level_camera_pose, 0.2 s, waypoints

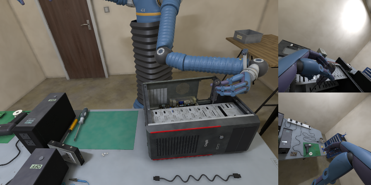R -557 -29 948, 0 100 0, -76 0 -65, 116, tips 15 -27 139, 23 111 142, 6 111 142, -11 112 137. L 293 351 530, -98 20 2, 3 4 100, 29, tips 15 -19 145, 24 -63 142, 7 -63 141, -10 -36 58. Camera 598, -5 55 83, 100 9 0
R361493487500600500424500435116t500500500i500500500m500500500r500500500 L573588383402520502503504600029t500500500i500500500m500500500r500500500

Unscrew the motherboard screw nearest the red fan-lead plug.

L573588383402520502503503600014t501479500i498511496m499514494
